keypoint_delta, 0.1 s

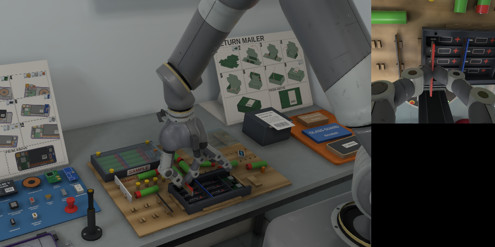R 44 637 907, 11 99 4, 85 -12 52, 0, tips 0 -13 176, 30 108 170, 0 8 178, -30 115 165. Camera 720, 3 47 88, 100 -7 0

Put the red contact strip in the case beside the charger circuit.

R547500532504500495504500495t500507497i500501499m500489496r500492505
